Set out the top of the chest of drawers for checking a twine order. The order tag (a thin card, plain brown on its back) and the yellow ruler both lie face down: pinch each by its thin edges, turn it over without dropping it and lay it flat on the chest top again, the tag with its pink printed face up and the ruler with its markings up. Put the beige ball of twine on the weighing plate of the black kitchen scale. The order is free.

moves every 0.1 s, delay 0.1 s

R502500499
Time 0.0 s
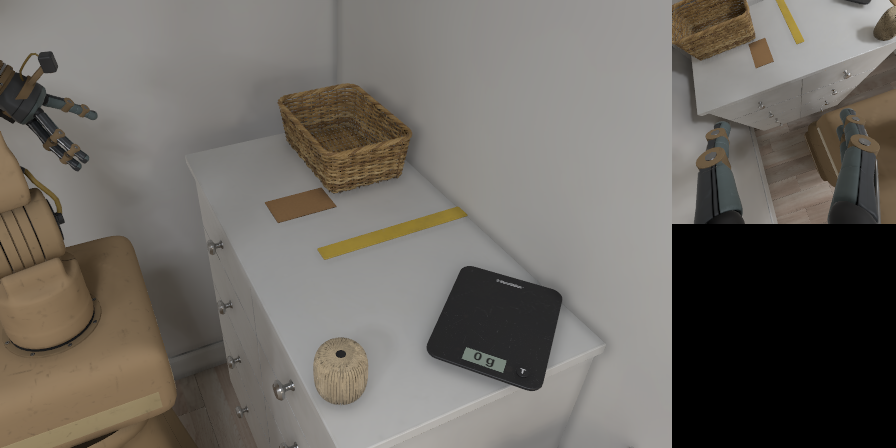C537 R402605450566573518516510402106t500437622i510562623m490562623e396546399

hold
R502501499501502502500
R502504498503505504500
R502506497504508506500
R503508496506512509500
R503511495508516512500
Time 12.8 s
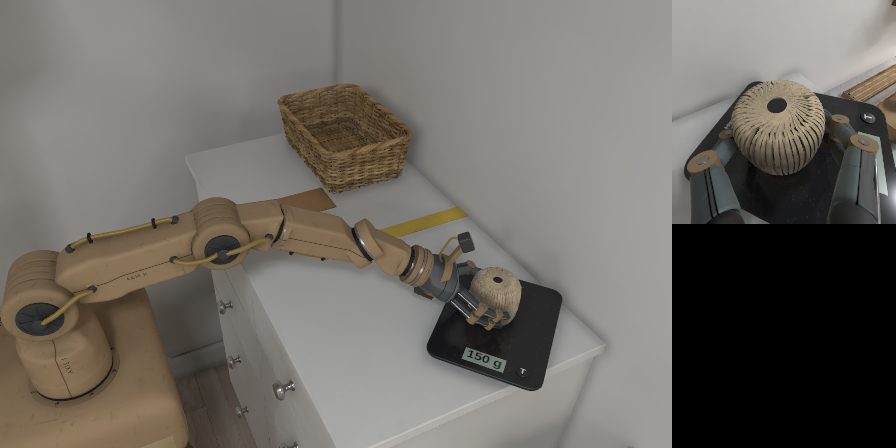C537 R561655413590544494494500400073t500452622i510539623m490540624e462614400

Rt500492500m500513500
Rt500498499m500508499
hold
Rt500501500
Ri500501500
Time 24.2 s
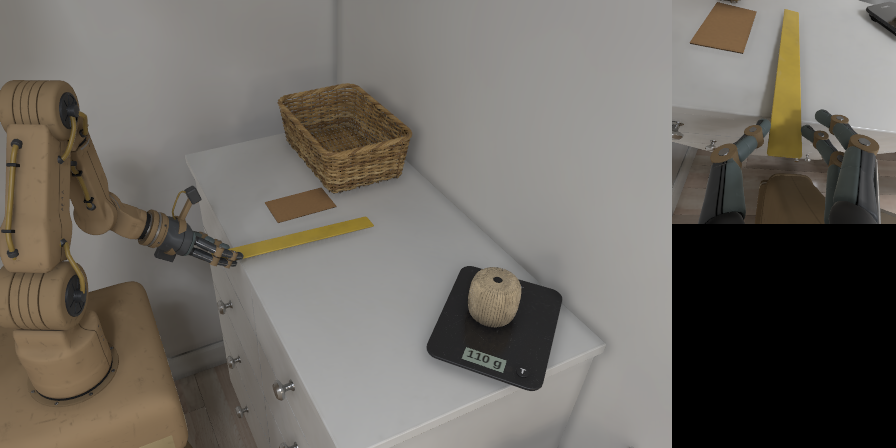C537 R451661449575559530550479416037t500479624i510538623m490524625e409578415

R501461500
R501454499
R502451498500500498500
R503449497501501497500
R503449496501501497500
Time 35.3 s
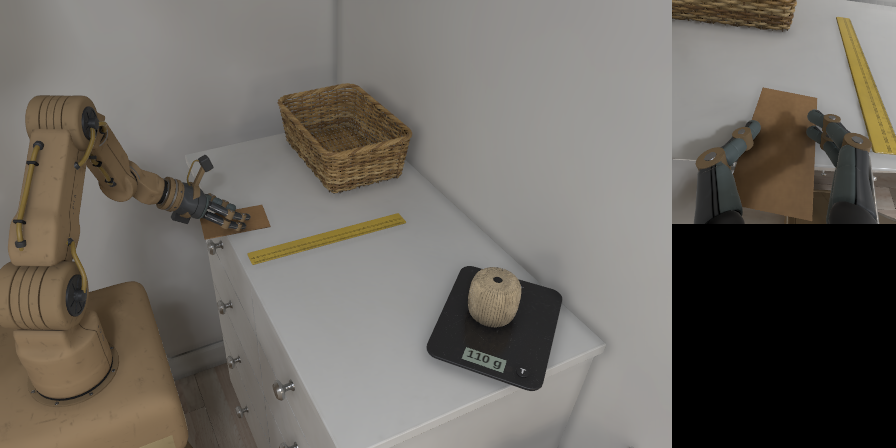C537 R450663478575556535550488414049t500467622i510531623m490531623e409588426

R489498496504503493500t500484500i500516500m500517500
R489500496503503492500
R490500496503504493500
R490500496504504493500t500498500
R490501496504503492500
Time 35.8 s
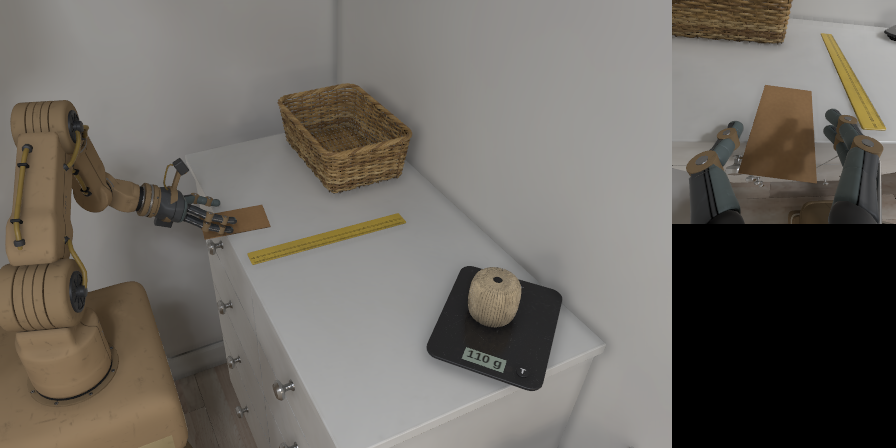C537 R443661476584543534542488410084t500450622i510548624m490549623e402591428

R490501497504503492500
R490501497504504492500
R491502497503504493500
R493502497503503494500
R496501497
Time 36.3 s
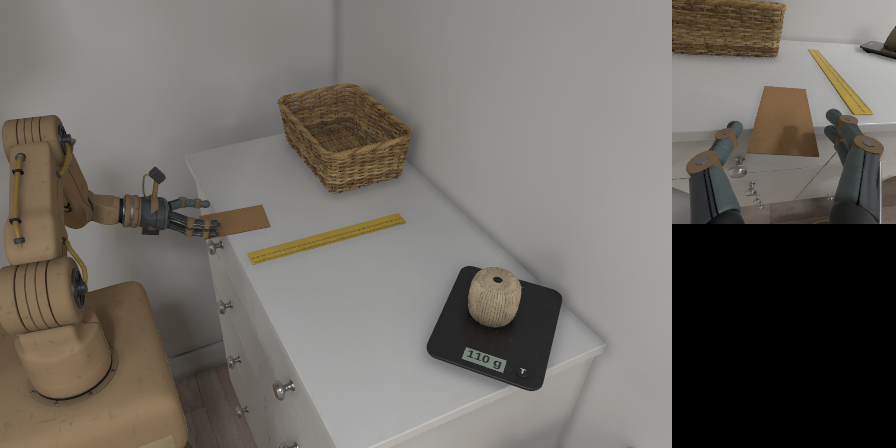C537 R437662474591528530535488407085t500450622i510549624m490549623e394598432

hold
R501500500500500500500
hold
hold
R501504499
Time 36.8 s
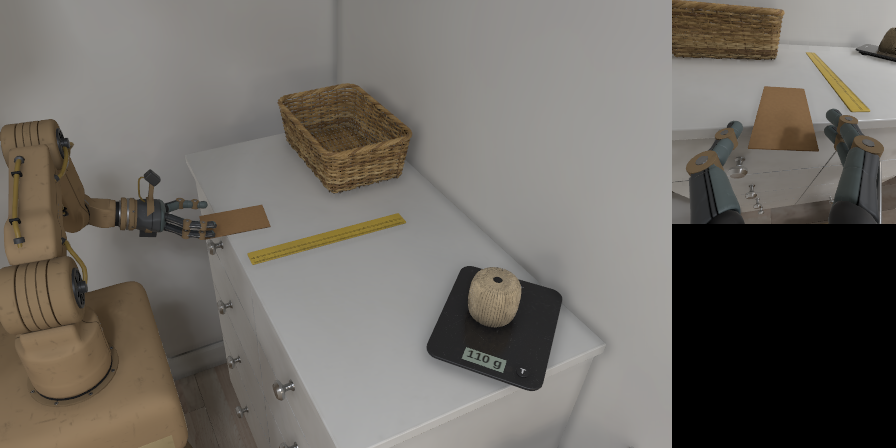C537 R437662474592526530534489406085t500450622i510549624m490549623e393600432

R501508499
R501509499
R502509499
hold
R501502499
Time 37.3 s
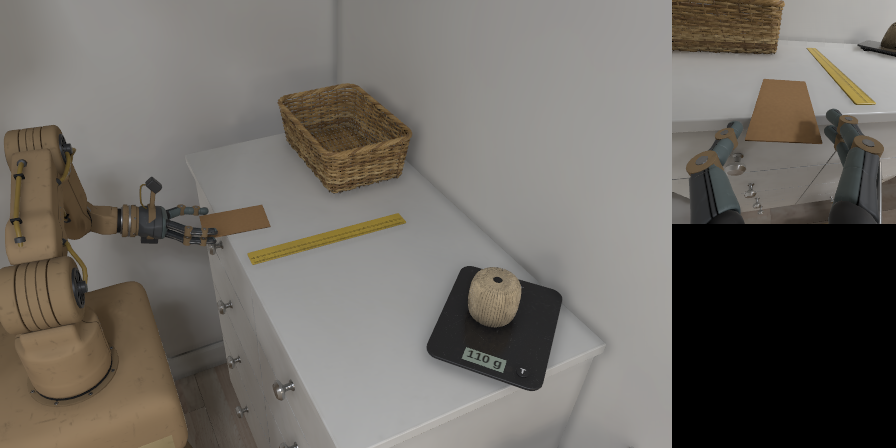C537 R437666474592526530534489407085t500450622i510549624m490549623e392603433

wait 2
Rt500504501i500503500m500496501
hold
Rt500504501
Rt500504501i500502500m500496501
Rt500504501i500502500
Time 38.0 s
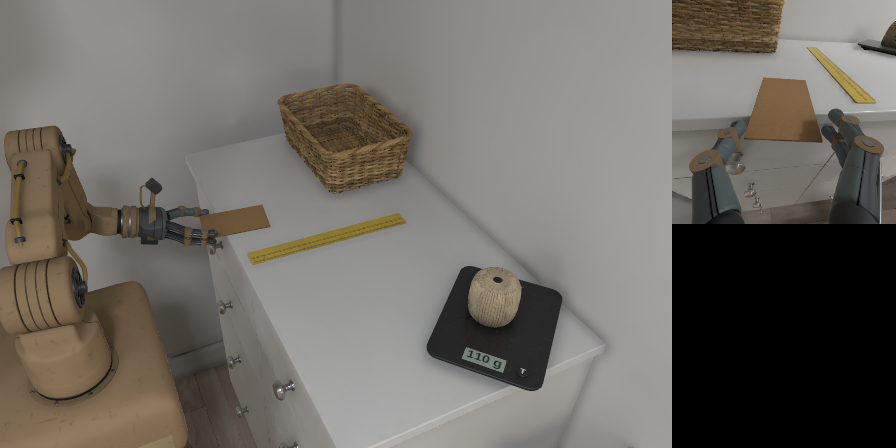C537 R437666474592526530534489407081t500453623i510551624m490546624e392604433

Rt500504500i500502499m500496500
Rt500504500i500502499
Rt500504500m500496500
Ri500501500
Rt500504500
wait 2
R501496500500499500500t500502500m500498500
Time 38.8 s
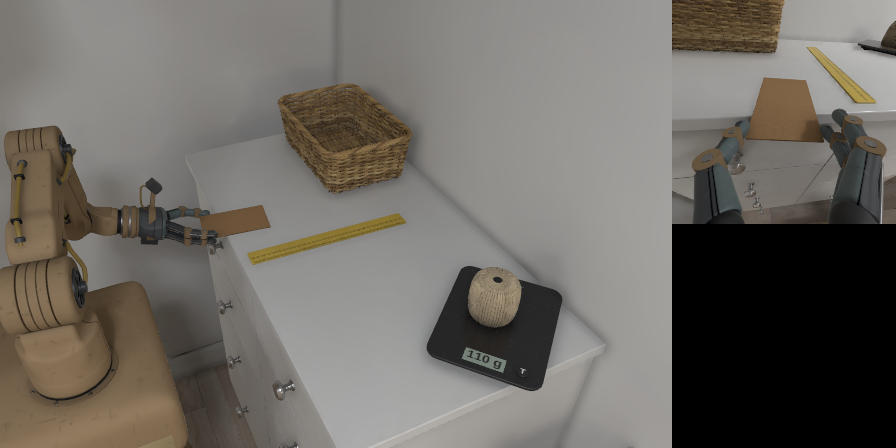C537 R437666474592526530534489407077t500457624i510554623m490544624e392604433

R501492500
R502487500500499499500
R502481500501499497500
R503476502502498496500
R505473504502497495500
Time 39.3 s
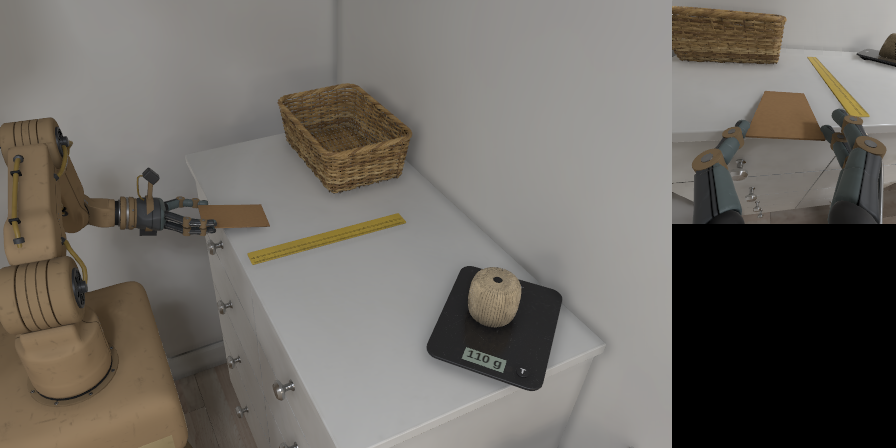C537 R437659474592523532536489407078t500457624i510554623m490545624e393600432

R509472506502497494500
R512473507502498494500
R516476508501498496500
R519479509501498499500
R521483510
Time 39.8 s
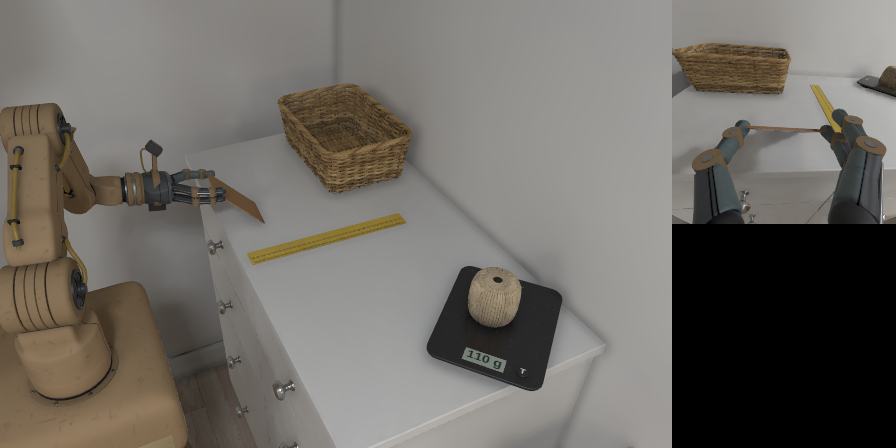C537 R443644479592515537539488409078t500457624i510554623m490545624e397592428

R520486509499499502500
R514489506497499508500
R508491503495499513500
R505493502493499515500
R505494503493498516500
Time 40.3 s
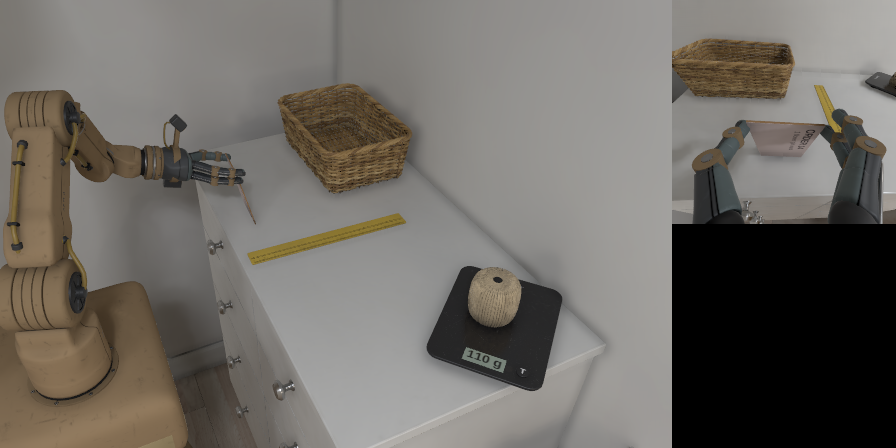C537 R450638483588530537542489410077t500458624i510554623m490544624e404585424

R505495503493498517500
R506495503493498517500
R506497503493498517500
R506498503492498516500
R506499504494498513500
